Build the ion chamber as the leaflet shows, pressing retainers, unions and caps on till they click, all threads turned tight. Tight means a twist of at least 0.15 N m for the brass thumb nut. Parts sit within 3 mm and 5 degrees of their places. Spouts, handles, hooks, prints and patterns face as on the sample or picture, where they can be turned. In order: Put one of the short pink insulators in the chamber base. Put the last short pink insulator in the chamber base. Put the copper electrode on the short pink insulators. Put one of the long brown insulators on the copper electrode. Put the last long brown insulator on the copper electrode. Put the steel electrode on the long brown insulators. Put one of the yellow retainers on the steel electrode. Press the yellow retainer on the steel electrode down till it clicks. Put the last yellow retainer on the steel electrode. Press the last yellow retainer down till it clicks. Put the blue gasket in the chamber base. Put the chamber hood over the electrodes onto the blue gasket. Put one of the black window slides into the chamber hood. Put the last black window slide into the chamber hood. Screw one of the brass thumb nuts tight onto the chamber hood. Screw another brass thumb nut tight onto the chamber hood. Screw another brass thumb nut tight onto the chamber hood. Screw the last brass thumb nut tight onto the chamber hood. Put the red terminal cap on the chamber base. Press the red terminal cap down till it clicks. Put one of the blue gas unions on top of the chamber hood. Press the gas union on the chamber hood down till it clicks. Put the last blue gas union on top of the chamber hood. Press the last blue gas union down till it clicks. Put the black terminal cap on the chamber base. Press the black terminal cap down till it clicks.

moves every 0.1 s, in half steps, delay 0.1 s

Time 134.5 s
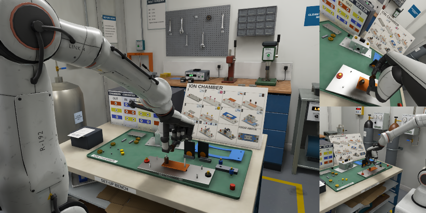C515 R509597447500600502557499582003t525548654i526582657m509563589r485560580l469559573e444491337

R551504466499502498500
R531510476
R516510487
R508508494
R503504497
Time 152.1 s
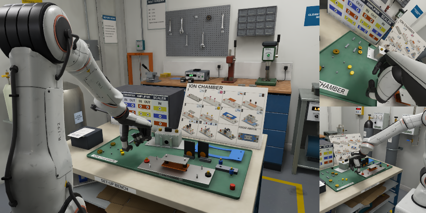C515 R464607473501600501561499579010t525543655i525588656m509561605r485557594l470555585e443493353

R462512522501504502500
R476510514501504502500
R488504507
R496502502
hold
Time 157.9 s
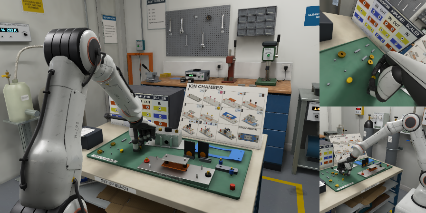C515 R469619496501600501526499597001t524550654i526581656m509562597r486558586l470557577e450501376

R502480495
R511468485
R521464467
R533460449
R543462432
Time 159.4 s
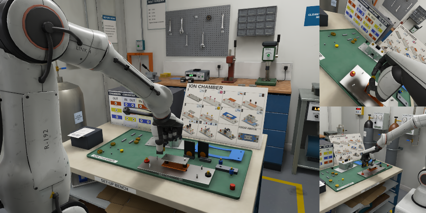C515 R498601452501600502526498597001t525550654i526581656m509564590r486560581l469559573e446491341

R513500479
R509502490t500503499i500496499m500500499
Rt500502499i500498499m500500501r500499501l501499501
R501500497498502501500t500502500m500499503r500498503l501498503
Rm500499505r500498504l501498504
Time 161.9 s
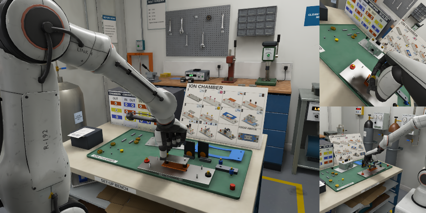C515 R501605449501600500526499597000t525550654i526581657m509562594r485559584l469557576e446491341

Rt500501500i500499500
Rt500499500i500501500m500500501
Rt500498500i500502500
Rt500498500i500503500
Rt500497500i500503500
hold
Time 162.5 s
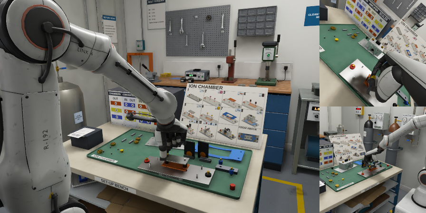C515 R501605449501600500526499597004t525548654i526584657m509562595r485559584l469557576e446491341

Rt500499500
Rt500501500
R499492498
R499486498
R502482499i499501500m500500504r500500503l500500502
R504484498t500504500i500496500m500499511r500498510l501498509
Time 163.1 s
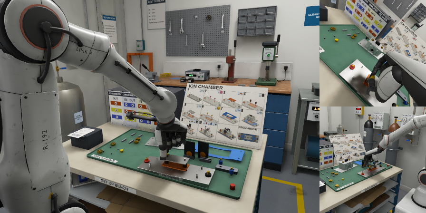C515 R501604448501600501526499597005t525547654i526585657m509562595r485559584l469557576e446491340

R506490498t500505500i500495500l501498508
R506496498i500495500m500500506
Rt499503500i500495500
Rt499503500i500495500
Rt500503500i501494500
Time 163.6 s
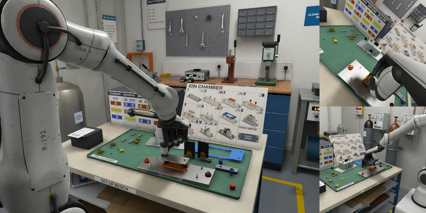C515 R502602448501600500526499597000t525552654i526580657m509561605r485557594l469555584e446491340

Rt500504500
Rt500504500
R499504498t500504500i500498499
R499508498t500500499i500497498
R499512498t500501499i500496499m500500497r500501497l501501498
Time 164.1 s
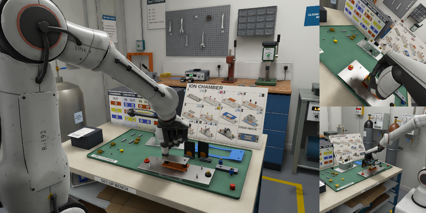C515 R502602448501600501526499597000t524557655i527575657m509561605r485557594l469555584e446491340

R499514498m500500496r500500496l501501496
R500518496i500497500m500500496r500500496
R500522494t501506498i501494498m500500496r500500496l500501497
R498526494t502510496i502491496m500500495r500501496l501501497
R498528494t502510496r500501496l501501497
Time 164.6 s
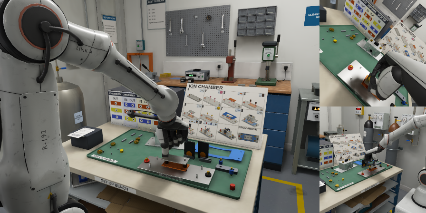C515 R502603449501600501526499596000t524556653i527572655m509562600r486557589l470556580e446491340

R498532494m500500496r500501496l501501497
R498536494m500500496r500501496l500501497
R498540494m500500496r500501496l500501497
R498542494m500500496r500501496l500501497
R503500501500500500500m500501497r500501497l500501497
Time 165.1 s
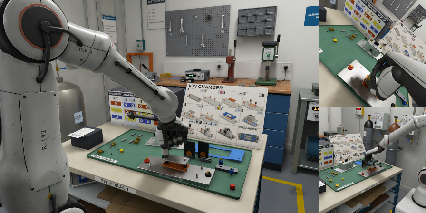C515 R502603449501600502526498596000t525556652i528572653m509562593r486559583l469558575e446491341

Rm500501497r500502498
Rm500502498
Rr499502499
hold
hold
R494494502
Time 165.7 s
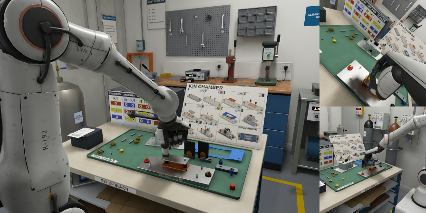C515 R502603449501600502526498596000t524557654i528572655m509564589r486561579l469559572e446491340

R488484507
R472480520t501504497i500497497m500499504r500499502l501499502
R452486535t500495500i498508500m500499508r500499506l501498505
R432498550t500488502i497515501m500496512r500497512l502496509
R420508559t500488503i497515502m499499510r500498507l501497509
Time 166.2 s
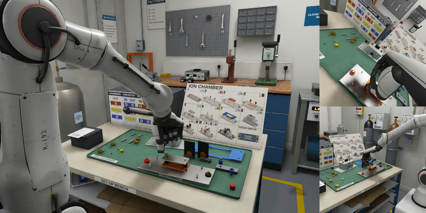C515 R496600454501600502526498596000t524556653i527574655m509563593r486560582l469558574e445491340

R418514562t500492501m499501506
R418518562501500502500m500500503r500500503
R420520559m500500503l500500502
R417522560501500502500r500500503
R419520561r500499502
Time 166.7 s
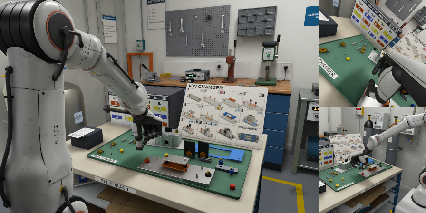C515 R475604470501600501526499596010t524544655i525589657m509561604r486558592l469555584e446492349

R422520558501500502500
R430518551
R445516540
R465512525
R478510515
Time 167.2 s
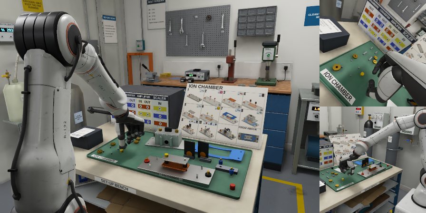C515 R455609485501600500526500596010t524544655i525590657m509561605r486557594l469555585e445495362

R490506506
R496502502
hold
hold
hold
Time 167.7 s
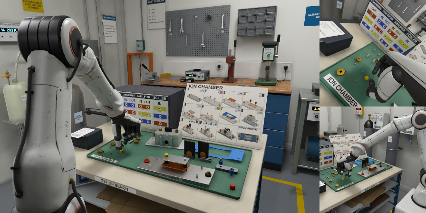C515 R452611487500600500526500596010t524544655i525590657m509561605r486557594l469555585e444496365

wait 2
R496504500
R489512500
R487522501
R487528501
R493528499
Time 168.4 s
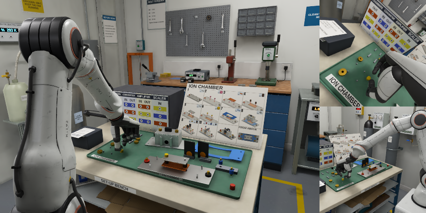C515 R450614488500600501526499596010t524544655i525590657m509561605r486557594l469555585e444497366

R499518498
R501510497
R501506497
hold
Ri500499500
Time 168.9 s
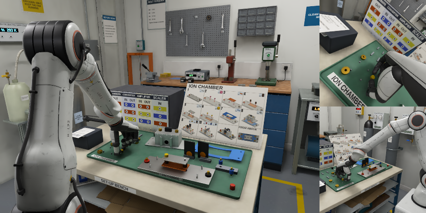C515 R449619488500600501526499596010t524544655i525589657m509561605r486557594l469555585e443498369

hold
Rt500505500i501495500
hold
Ri501495500
Rt500503500i500495500
Ri500495500
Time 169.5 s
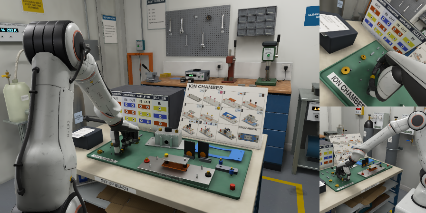C515 R449619488500600501526499596003t524549655i526585657m509561605r486557594l469555585e443498369

Rt500503500i500495500
Rt500500499i500498499m500501500r500500499
Rt501502497i501497497m500500496r500500496l501501497
Rt501503497i501496497m500500495l502501496
Rt501504498i501496498m500500495r500500496
Rt500503500i500498500m500500495r500500496l501501496
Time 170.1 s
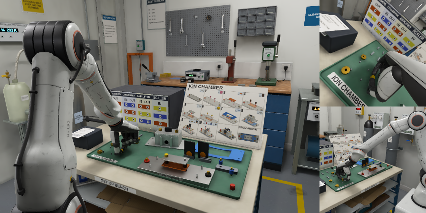C515 R449619488500600501527499596001t525550654i526582655m509562602r486557591l470556582e443498369

Rt500502500m500500496r500500496
Rm500501496r500501497l500501497
R503492497m500501498r500502498
R507480495
R518466486
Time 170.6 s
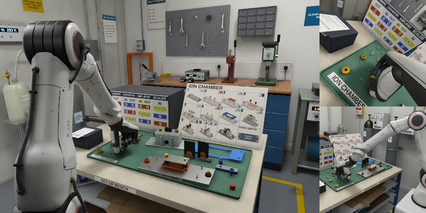C515 R449619488500600501526499596002t525550654i526582656m509563595r486558586l470557577e443498369

R537460474
R555460460m500500501r499500501l500500501
R574462448
R584468441500500500500
R588472440
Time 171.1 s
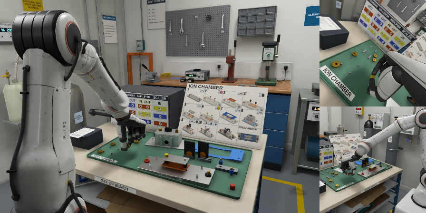C515 R460609480500600501526499596002t525550654i526582656m509563596r486559586l469557578e446494358

R586476441500500500500r500500499l501500499
R588476440t500503499i500497499m500500499r500501498l501500498
R587478438m500500497r500501497
R587478438t500504498i501496498m500501496r500501497l500501497
R588478440m500501496r500501497l500501497
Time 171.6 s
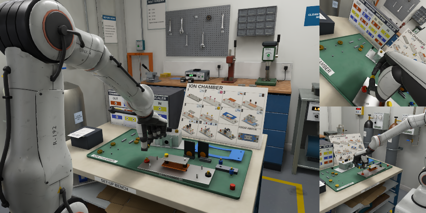C515 R484603464500600502526498596001t524550654i526582656m509563595r486559584l469557576e447492345

R590478439i501496498m500501497r500501497
R590482439r500501497l500501498
R590484439
R581490445
R567502453
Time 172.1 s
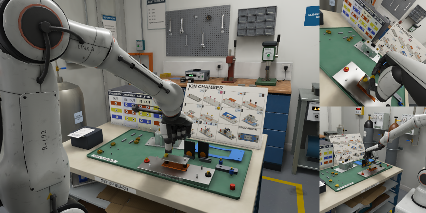C515 R508598448500600502526498596002t524550654i526582656m509564590r486560580l469559573e446491340

R546512466
R527518480
R511518491t501504499m500500499r499501499
R503514497t500503499i500497499r500501500
Rt500502500i500498500m500499502r500500502l501499502
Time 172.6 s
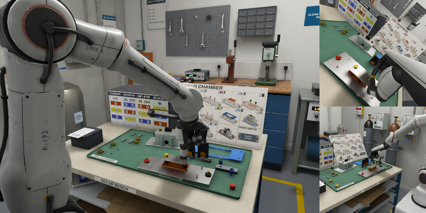C515 R519600440500600502526498597002t524550654i526582656m509564590r486560580l469559572e449491342

Rm500499504r500499504l501498503
Rm500499505r500498504l501498504
Rt501502499m500500504r500499503l501499503
hold
R499502498
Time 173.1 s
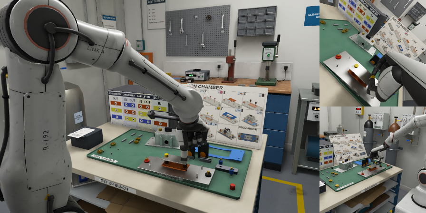C515 R519601440500600501526499596002t524550655i526582657m509562595r486559584l469557577e449491342

R499506498499500498500
R497510499
R497510499
R499508498
R499508498
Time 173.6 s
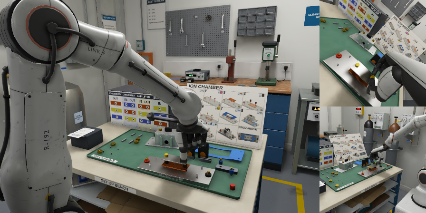C515 R519603440501600501526499596002t525550655i526582657m509563596r486559585l469557577e450492342

R499508498
R499508498
R500506500
hold
R500498500
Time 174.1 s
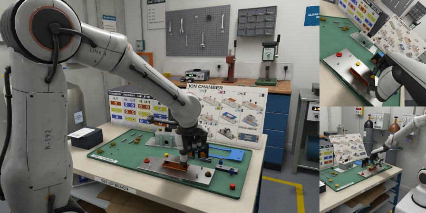C515 R519605440501600501526499596002t525550654i526582657m509563596r486559585l469557577e451492343

R499498498
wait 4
Rt500501500i500499500
Rt500499500i500501500
hold
Rt500498500i500502500
Rt500498500i500502500
Rt500498500
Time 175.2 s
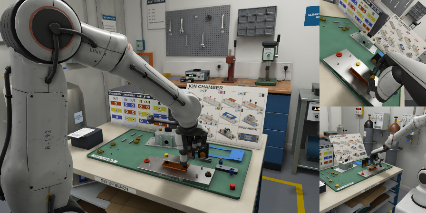C515 R519605440501600501526499596004t525548655i526584657m509563596r486559585l469557577e450492343

Rt500499500
hold
R500496500
R500490500t500501500
R500484500i499501500m500499503r500499503l500500502
R501480497i500499500m500499510r500498508l501498506
R502484499t500505500i501495500r500498508l501498507
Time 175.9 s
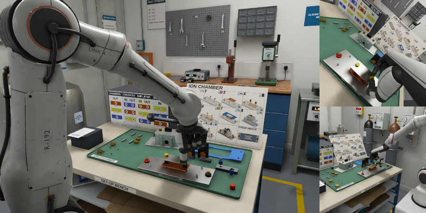C515 R519603440501600501526499596005t525547655i525586657m509562598r486558587l469557578e450492342

R504492498i501494500
R502498499t500504500i500494500
Rt500503500i500494500
Rt500503500i501494500
Rt500503500
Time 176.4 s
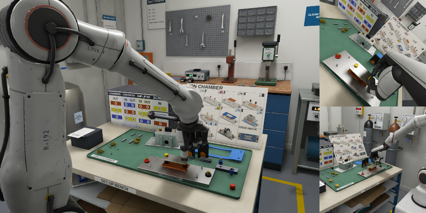C515 R519601440501600501526499596000t525553655i526577657m509562605r486557593l470555584e450492342

Rt500504500
R499502498t500504500
R499506498t500505500
R499508498t500501499i500497499m499500500
R499512498t500501498i500497498m500500496r500501497l500501497
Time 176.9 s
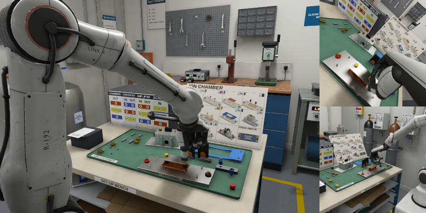C515 R519602440501600501526499596000t524557655i527575657m509562605r486557593l470555584e450492342

R498516496t500503498i500495498r500500496
R498518496t501508496i501492496m500500495r500500496l501501496
R498520496t502510496i502491496m500500495r500500496l501501496
R500524496r500500496
R498528496m500500496r500501496l501501497
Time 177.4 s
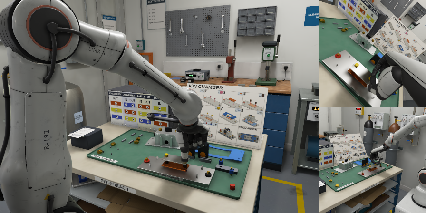C515 R519603440501600502526498596000t524557653i528572654m509562599r486557588l470557579e450492343

R498532496m500500496r500501496l500501497
R498536494m500500496r500501496l500501497
R498538494m500500496r499501496l500501497
R498542494m500500496r499501497l500501497
R503500501500500500500m500501497r499501497
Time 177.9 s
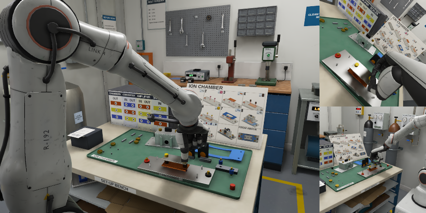C515 R520603440502600502527498596000t525557652i528572653m509562592r486558582l470558574e450492343

hold
Rm500502498r500502499
R499504498
Rr500502499
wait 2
R503494501t501504498i500497498m500499503r500499502l501499502
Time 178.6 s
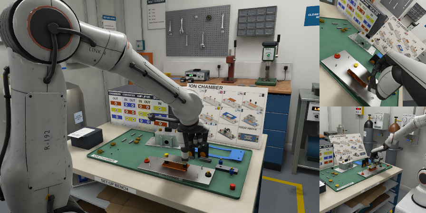C515 R520603441502600502527498596000t525557654i528572655m509564589r486561579l469559573e450492343

R507482506t500494500i499509501m500499508r500497508l502496504
R520474522500502500500t500485502i498518501m500498514l501498507
R536474539500506500500t500485503i498518501m499500510r500498510l500499505
R554480558500508500500t500490501i498511501m499500508r500499507l500499504
R565486568500508500500i498503500m500500504r500500506l500500502
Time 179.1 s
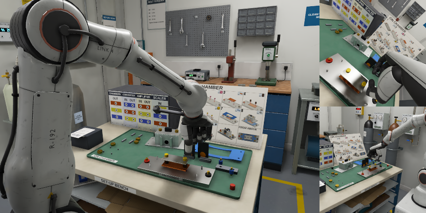C515 R526598447501600502529498596012t525543656i526590656m509563602r486557590l469556580e453492345

R567492574500510500500l500500502
R568496576500510500500l501500503
R569498573501510497500
R569498573503510497500l501500502
R570500575503510497500
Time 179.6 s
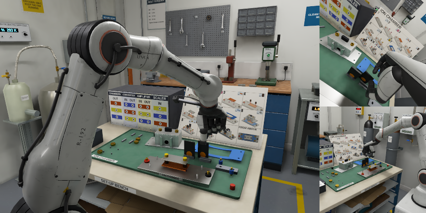C515 R544597467500600500538500593014t525541655i524592657m509562605r486558594l470555584e468499362

R567506574502508499500l500500501
R564518571504508498500
R562530565503510497500
R547542552503508497500
R531548533
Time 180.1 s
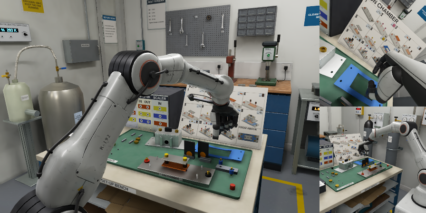C515 R562602486500600499545501589014t525541655i524592657m509562605r486558594l470555585e483514379

R514540514503502497500
R503528503
R500516500
R499508498
hold
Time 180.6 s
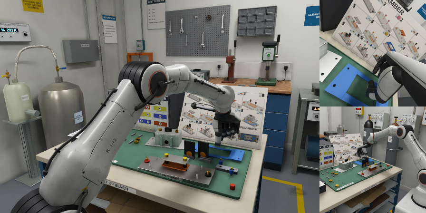C515 R565610490501600500546500589014t525541655i524592657m509562605r486558594l470555585e487520384

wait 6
R497498499
hold
hold
hold
R499512498
R498526496
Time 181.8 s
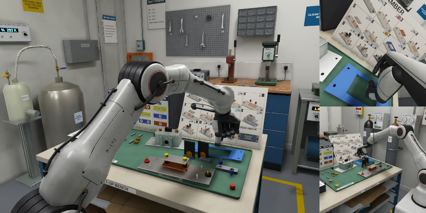C515 R565611490501600500546499589014t525541655i524592657m509562605r486558594l470555585e487520384

R498534496501500502500
R499528498
R499522498
R499510498
hold
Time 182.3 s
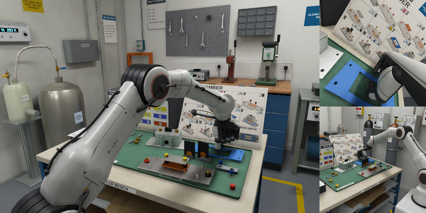C515 R565618490500600500546500589014t525541655i524592657m509562605r486558594l470555585e488522385

R499500498
hold
Rt500505500i501496501
hold
Ri501495500
Rt500503500i500495500
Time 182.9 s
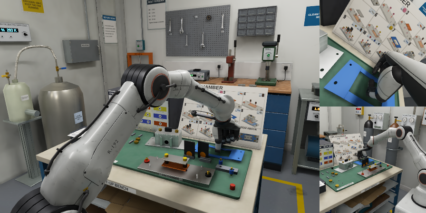C515 R565618490500600501546499589008t525546655i525588657m509562605r486558594l470555585e488522385

Ri500495500
Rt500503500i500495500
Rt500503500i501495500
Rt500504500i501494500
Rt500499500i500498500
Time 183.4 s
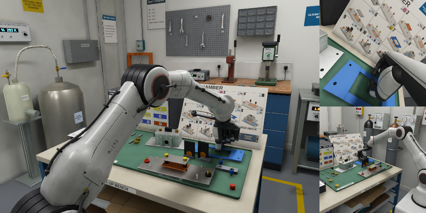C515 R565618490500600501546499589002t525549655i526582657m509562605r486558594l470555585e488522385

Rt500502498i500497498m500500499r500500499l500500499
Rt500505496i500495496m500500496r500500496l501501497
Rt501508496i501494496m500499495l501501496
Rm500500495r500500496l501501496
Ri501493497m500500495r500500496l501501496
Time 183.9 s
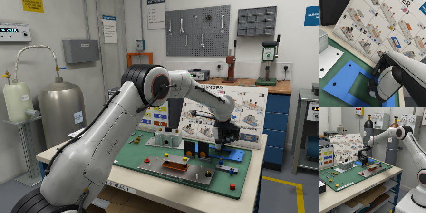C515 R565618490500600501546499589002t525548655i526581657m509562601r486558591l470556581e488522385

Rm500500496r500500496
Rm500500496r500500496l500501497
Rm500500496r499501496l500501497
R499492498m500500496r499501496l500501497
R499482498m500500496r500501496l500501497
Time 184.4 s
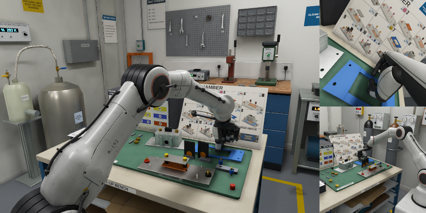C515 R565618490500600501546499589002t525548655i526581657m509562594r486558585l470558576e488522385

R499466498
R499450498m500501497r500501497l500501498
R499434498
R497422499m500502498r499502498
R497414499
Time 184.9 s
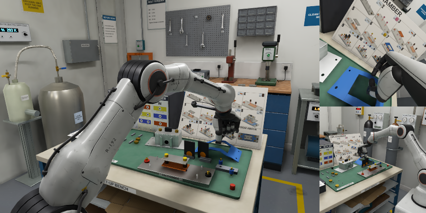C515 R565606489500600501546499589003t525548655i526581657m509563589r486559580l469559572e487519383

R497412499500500500500
R499410498
R497414497
R489416489
R476422478
